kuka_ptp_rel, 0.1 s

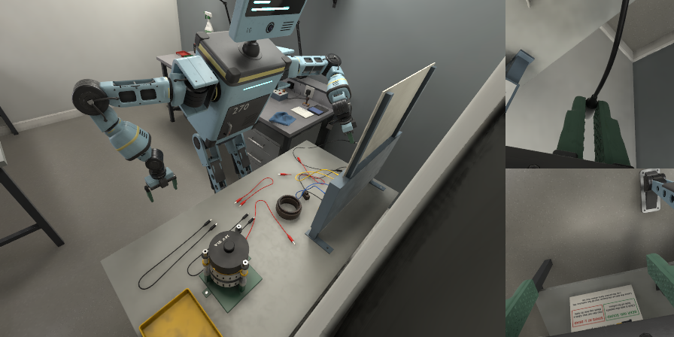R joints 85 109 -146 130 -165 32 -119, 30 -446 716, -1 2 -100, 0 100 2, 110. L joints 118 76 -118 121 43 -68 94, 473 445 892, 46 30 -83, -57 82 -1, 10. Torso joints 443. Base. Camera 810 -713 1563, -50 56 -66, 69 72 9

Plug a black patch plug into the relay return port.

R: PTP_REL {A1 -0.04, A2 -0.05, A3 0.08, A4 0.00, A5 0.10, A6 0.03, A7 -0.03}
L: PTP_REL {A1 -0.02, A2 -0.08, A3 0.00, A4 -0.10, A5 0.04, A6 0.03, A7 -0.01}
L: GRIP(0.0)
